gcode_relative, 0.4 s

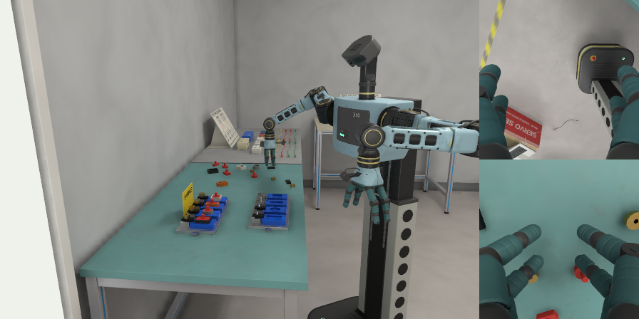R 170 -632 73, 1 2 -100, 36 93 2, 35, tips 19 -25 131, 19 25 131, -19 25 131, -19 -25 131. L 372 399 199, 0 0 -100, 0 -100 0, 112, tips 19 66 131, 19 -66 131, -19 -66 131, -19 66 131. Base. Camera 1077 1201 621, -36 -90 -25, -93 37 -3

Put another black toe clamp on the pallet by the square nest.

T1 G91 G1 X-42.5 Y-72.9 Z-9.6 A0.1 B-0.1 C1.1 S34.1
T2 G91 G1 X-0.2 Y-0.5 Z0.2
